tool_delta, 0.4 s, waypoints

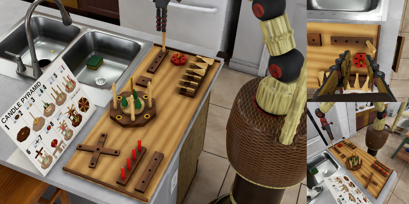R 45 1163 1712, 0 100 -1, 33 1 94, 34. Base. Camera 1385, 0 70 71, 100 0 0

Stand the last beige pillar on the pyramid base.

R508548515499500500500
